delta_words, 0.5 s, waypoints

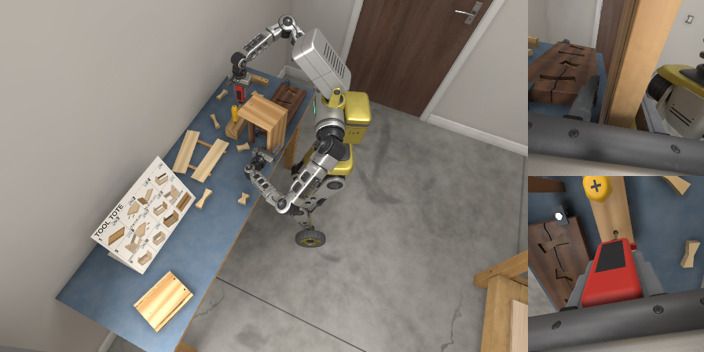R -86 1259 1276, 1 100 0, -92 1 38, 42. L 89 1360 1032, 56 0 83, 83 0 -56, 42. Base. Camera 1473, 2 85 52, 100 -3 0

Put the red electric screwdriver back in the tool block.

R right 2 down 6 away 1 tipaway 0 close 10 L right 3 away 5 tipaway 0 B500500500
